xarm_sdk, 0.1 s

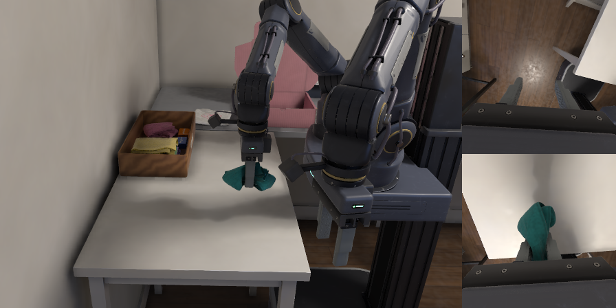R 366 213 885, 1 0 -100, -1 -100 0, 22. L 256 559 957, 0 -1 -100, 16 -99 1, 59. Base. Camera 440 1113 1371, -3 -91 -42, -100 2 3
right.set_servo_cartesian([366.4, 212.8, 885.4, -179.9, -0.4, -0.5])
right.set_gripper_position(169)
left.set_servo_cartesian([256.0, 558.7, 957.5, 179.7, -0.2, 9.5])
left.set_gripper_position(459)
base.move(0.0, 0.0, 0.0)

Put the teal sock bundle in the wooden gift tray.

right.set_servo_cartesian([383.5, 185.6, 894.3, -180.1, -0.4, -0.5])
right.set_gripper_position(166)
left.set_servo_cartesian([255.8, 558.7, 957.4, 179.7, -0.2, 9.5])
